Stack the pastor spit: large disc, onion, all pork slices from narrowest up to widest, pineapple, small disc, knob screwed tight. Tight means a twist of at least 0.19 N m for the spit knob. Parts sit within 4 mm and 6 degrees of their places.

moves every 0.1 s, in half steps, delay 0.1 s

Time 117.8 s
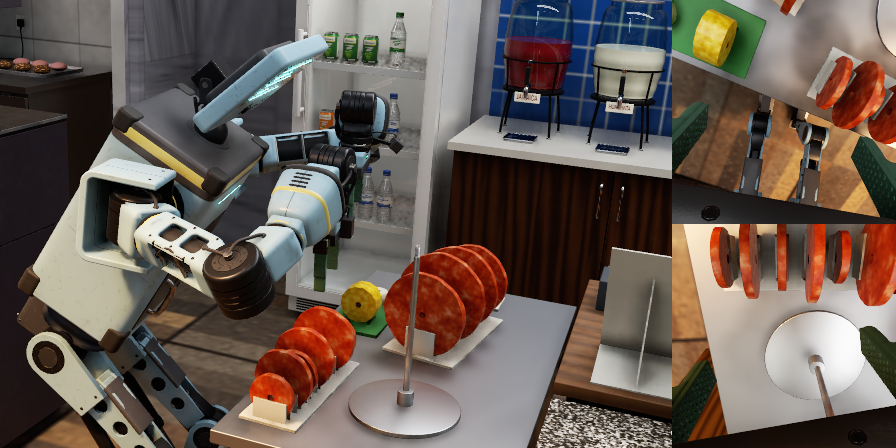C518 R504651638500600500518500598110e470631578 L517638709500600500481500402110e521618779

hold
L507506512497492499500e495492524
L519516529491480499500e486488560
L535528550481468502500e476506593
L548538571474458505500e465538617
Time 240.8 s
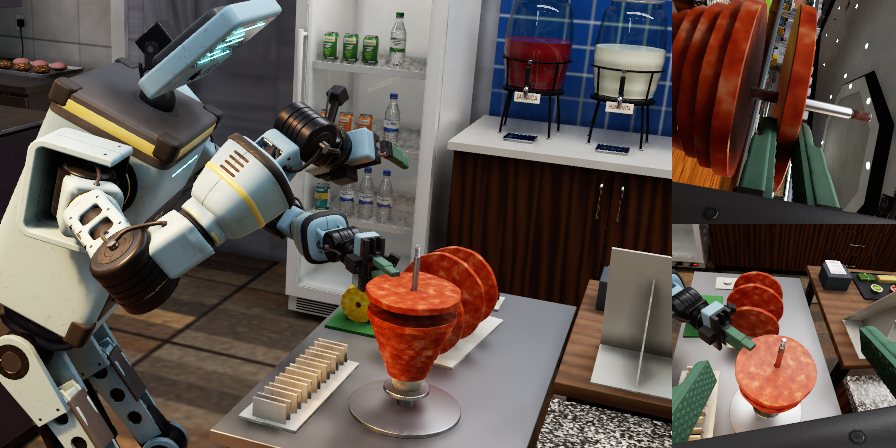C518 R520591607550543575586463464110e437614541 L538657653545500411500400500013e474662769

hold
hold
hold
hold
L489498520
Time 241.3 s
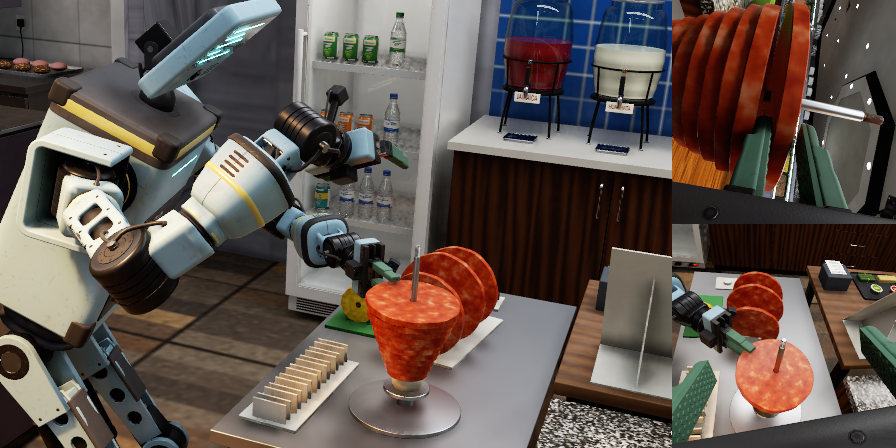C518 R520591607550543575586463464110e437614541 L538659653545500411500400500020e474662769

L479498542500500500512
L477500549499500507500
L480504545499498518500
L489506546497496534500e482492538
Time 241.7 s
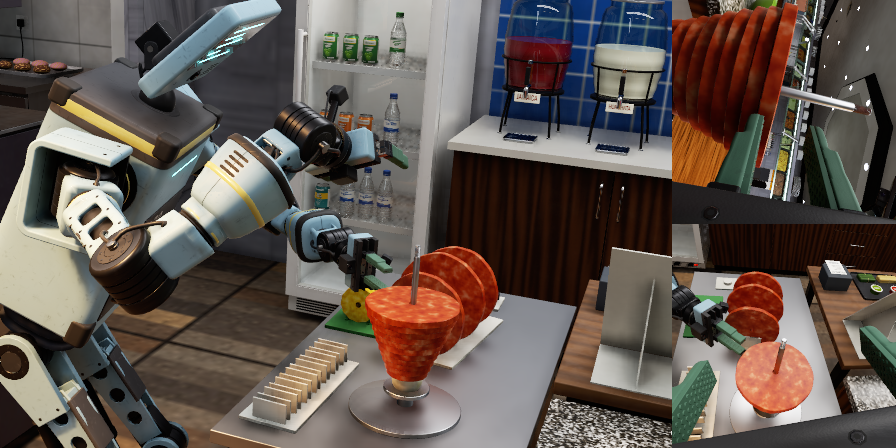C518 R520591608550543575586463464110e437614541 L534659661546501411504400500032e470662776

L497510549495494550500e487484540
L502508551495492559500
L503510553495488561500
L506508554495484559500
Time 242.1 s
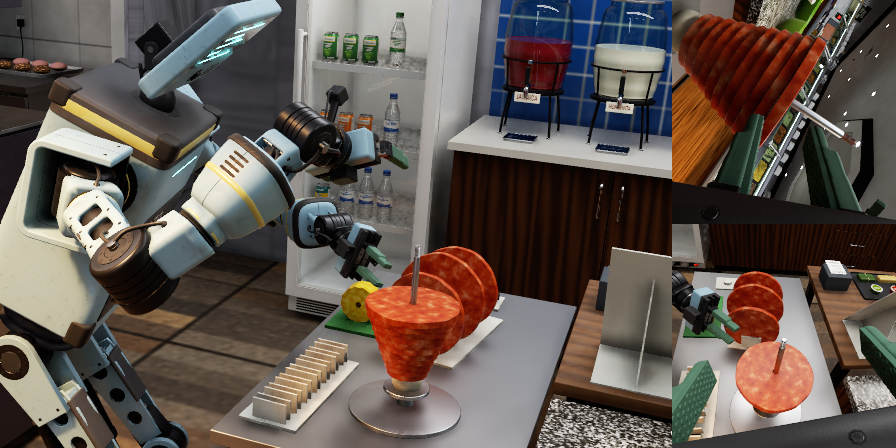C518 R520591607550543575586463464110e437614541 L534661672547516413541409505032e466659784

L507510553494478557500
L509512551496474556500
L509512551497470554500
L510512550495466550500
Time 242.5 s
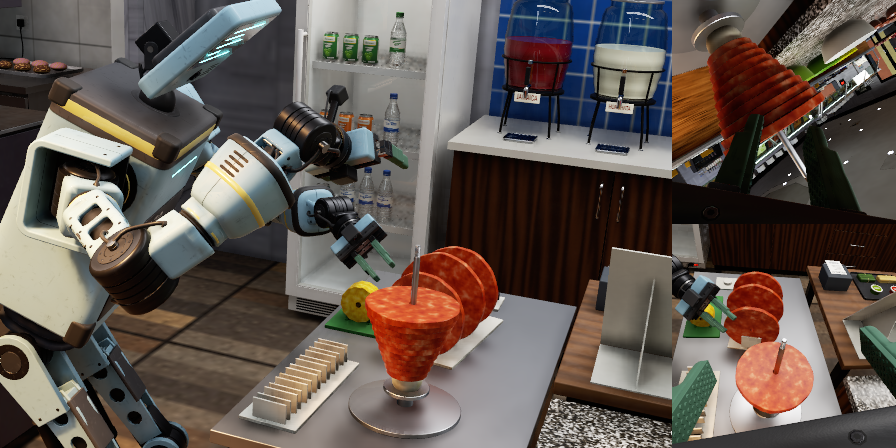C518 R520591607550543575586463464110e437614541 L535663684550534421574435519032e462660788

L510514548496462547500
L509514546495458545500
L511514545495454544500
L510514544495452539500
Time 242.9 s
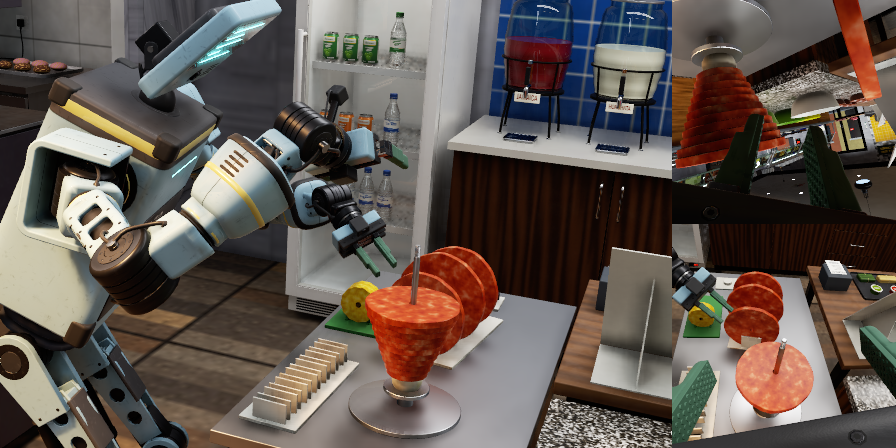C518 R520591607550543575586463464110e437614541 L537666695557551435582465545032e459663788

L510514544494450537500e503508486
L512518543493450535500
L510518539493450534500
L507516532494456527500
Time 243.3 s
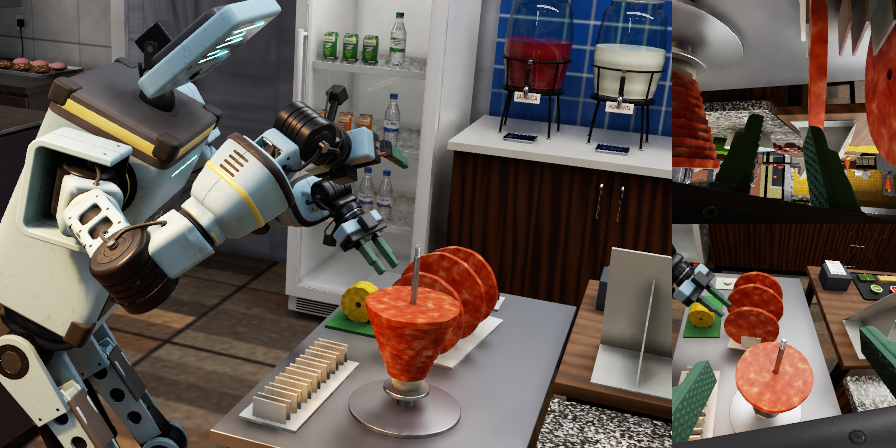C518 R520591608550543575586463464110e437614541 L539670704561564454566490574032e460665785

L506510524495466519500
L504506514498482510500
hold
hold
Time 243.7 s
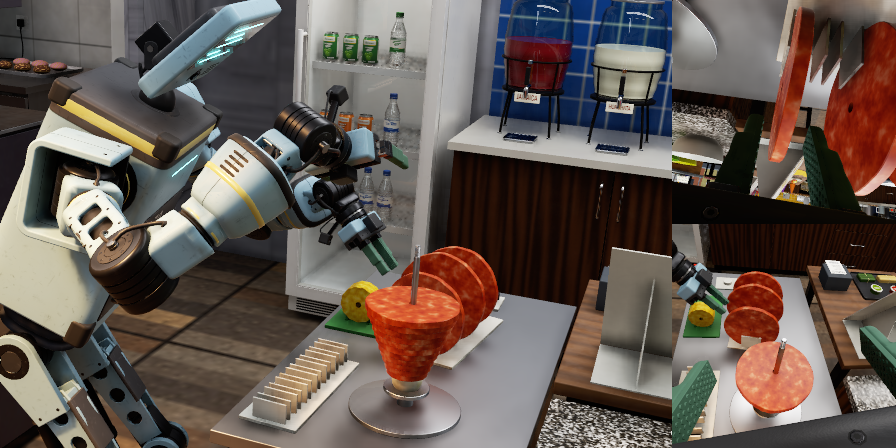C518 R520591607550543575586463464110e437614541 L540672708561570464550500586032e461667781

hold
L508508499500500500500
L516516497
L525524492
L529530486
